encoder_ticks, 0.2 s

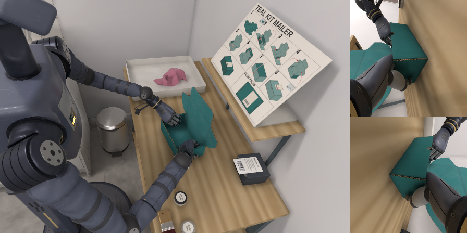R joints 29 22 -49 85 50 -37 -78, 582 -25 28, 71 5 -71, -10 99 -3, 3, tips 9 36 122, 17 54 123, 5 55 125, -12 55 121, -28 55 109. L joints 11 39 -32 98 57 -30 -77, 546 190 30, 70 6 -71, -15 99 -7, 4, tips 10 -37 122, 21 -56 123, 4 -57 125, -12 -59 121, -28 -60 109. Torso joints 782. Base. Camera 258 -550 920, 24 64 -73, 96 -27 9
2377,2296,1489,3010,2613,1628,1161,3,9,36,122,17,54,123,5,55,125,-12,55,121,-28,55,109,2170,2492,1685,3159,2694,1703,1178,4,10,-37,122,21,-56,123,4,-57,125,-12,-59,121,-28,-60,109,782,0,0,2048

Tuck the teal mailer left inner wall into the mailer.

2382,2312,1478,2997,2693,1658,1102,0,20,75,100,20,39,115,5,43,119,-12,51,119,-28,53,109,2174,2486,1677,3144,2688,1711,1164,0,17,-53,117,21,-53,122,4,-52,123,-12,-57,120,-28,-59,109,780,0,0,2048
